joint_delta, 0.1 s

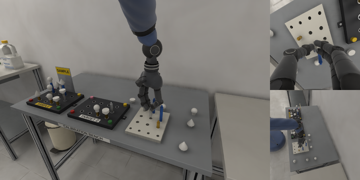R joints -25 125 7 107 -59 24 60, 641 -619 91, 1 1 -100, 42 91 1, 1, tips 0 -13 176, 15 6 176, -15 15 179. Torso joints 603. Base. Camera 101 -799 462, 81 38 -45, 42 -91 -2

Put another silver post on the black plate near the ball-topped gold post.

R529516511513479526514499t500506498i500501500m500491497 B500500500
